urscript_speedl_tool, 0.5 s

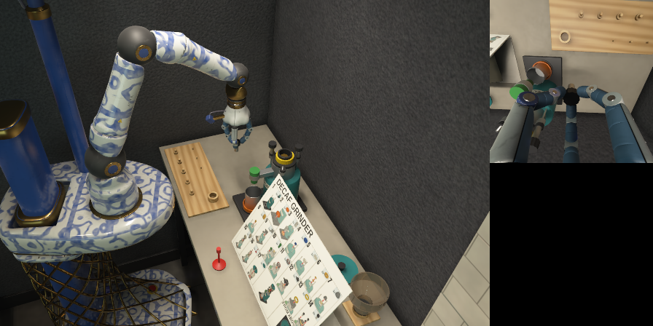R -10 925 1131, 0 100 -1, 12 1 99, 21, tips 0 -18 147, 16 9 147, -16 9 146. Base. Camera 1957, 1 67 74, 100 -2 0

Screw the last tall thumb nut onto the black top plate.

speedl(in_tool([-0.130, -0.085, -0.085, -0.01, 0.00, -1.60]), a=5)
rq_move(243)
set_thumb([0.000, 0.000, 0.000])
set_index([0.000, 0.000, 0.000])
set_middle([0.000, 0.000, 0.000])
set_base([0.000, 0.000, 0.000])
